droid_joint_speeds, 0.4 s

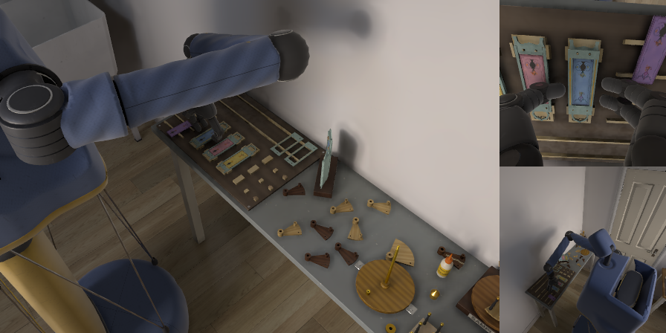R joints 88 11 -115 110 -67 -11 91, 579 70 827, 1 -1 -100, -10 99 -1, 55, tips 0 -39 161, 15 38 162, -15 39 161. Torso joints 793. Base. Camera 58 -1063 2033, 34 56 -75, 82 -57 -5

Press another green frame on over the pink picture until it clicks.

[0.00, 0.00, 0.00, 0.01, 0.00, 0.00, 0.00, 0.69, 0.000, 0.020, -0.007, 0.000, -0.024, -0.005, 0.000, -0.020, -0.003, 0.001, 0.000, 0.000, 0.000]
